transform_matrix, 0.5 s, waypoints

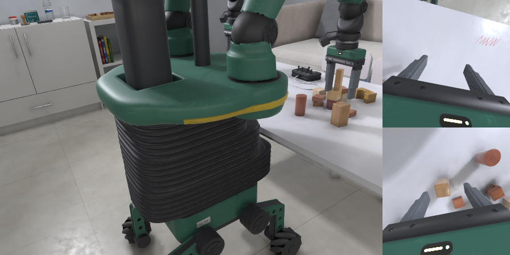R 448 -185 622, -1 0 -100, 14 99 0, 82. L 377 280 677, 0 0 -100, -1 100 0, 87. Base. Camera -423 -749 985, 42 79 -44, 86 -50 -8
right matrix: -0.991 0.135 -0.007 0.448 0.135 0.991 0.000 -0.185 0.007 -0.001 -1.000 0.622; gripper: 0.082
left matrix: -1.000 -0.005 -0.003 0.377 -0.005 1.000 0.004 0.280 0.003 0.004 -1.000 0.677; gripper: 0.087
base: 0.000 0.000 0.000

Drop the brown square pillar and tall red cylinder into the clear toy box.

right matrix: -0.989 0.150 0.001 0.454 0.150 0.989 0.005 -0.204 -0.001 0.005 -1.000 0.611; gripper: 0.079
left matrix: -1.000 -0.002 -0.003 0.394 -0.002 1.000 0.004 0.137 0.003 0.004 -1.000 0.651; gripper: 0.081
